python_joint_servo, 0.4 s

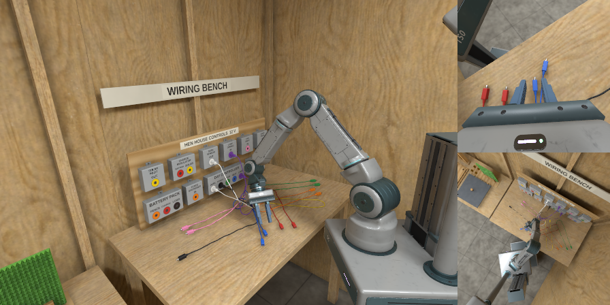R joints 54 39 23 113 8 58 -147, 401 -146 63, -18 54 -82, 94 33 0, 31. Torso joints 518. Base. Camera 445 765 658, 9 -95 -31, -100 -8 -5
arm.servo_j([0.935, 0.681, 0.409, 1.975, 0.143, 1.013, -2.559])
arm.gripper.move(0.031)
torso.move(0.518)
base.move(0.000, 0.000, 0.000)

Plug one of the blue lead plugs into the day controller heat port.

arm.servo_j([0.932, 0.690, 0.406, 1.976, 0.139, 1.000, -2.557])
